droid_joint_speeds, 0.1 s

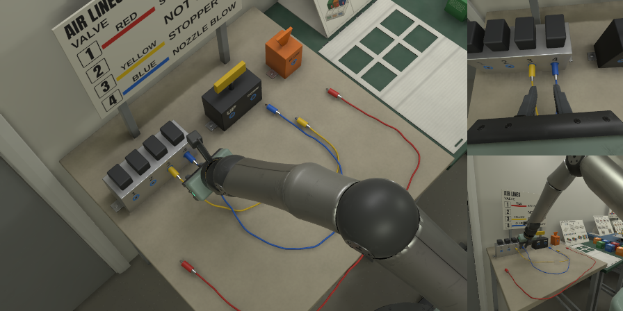R joints 68 41 -13 100 13 5 1, 149 -654 916, 1 -58 -81, -100 -1 0, 29. Torso joints 533. Base. Camera 403 -187 2026, -27 -35 -89, -70 71 -7

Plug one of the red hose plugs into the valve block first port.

[-0.80, -0.11, -0.40, 0.59, 0.19, -0.62, 0.25, 0.74, 0.000, 0.000, 0.000, 0.00]
